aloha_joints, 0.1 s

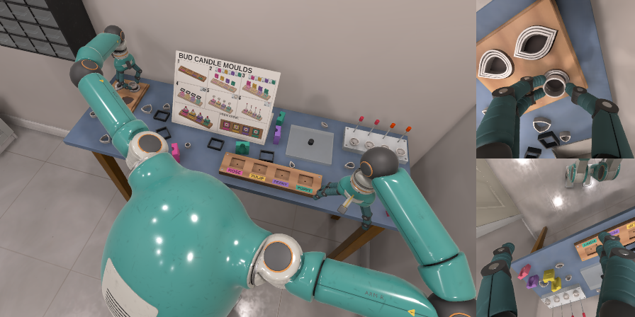R joints 130 103 -67 133 124 -101 -27, 333 -280 211, 0 0 -100, 0 100 0, 126, tips 0 -75 146, 12 74 147, -12 74 147. L joints 102 112 -101 57 -60 77 -40, 363 737 52, 1 -1 -100, 100 -7 1, 28, tips 0 22 145, 12 -22 146, -12 -23 147. Torso joints 364. Base. Camera -106 -245 929, 44 34 -83, 64 -77 3
[1.778, 1.946, -1.764, 1.002, -1.049, 1.350, -0.703, 0.22, 0.000, 0.022, 0.145, 0.012, -0.022, 0.146, -0.012, -0.023, 0.147, 2.271, 1.805, -1.175, 2.324, 2.165, -1.762, -0.466, 1.00, 0.000, -0.075, 0.146, 0.012, 0.074, 0.147, -0.012, 0.074, 0.147, 0.364, 0.000, 0.000, 0.000]

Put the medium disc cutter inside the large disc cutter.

[1.776, 1.947, -1.764, 1.009, -1.051, 1.343, -0.698, 0.10, 0.000, 0.014, 0.143, 0.012, -0.016, 0.144, -0.012, -0.015, 0.145, 2.270, 1.805, -1.175, 2.323, 2.165, -1.762, -0.467, 1.00, 0.000, -0.075, 0.146, 0.012, 0.074, 0.147, -0.012, 0.074, 0.147, 0.364, 0.000, 0.000, 0.000]
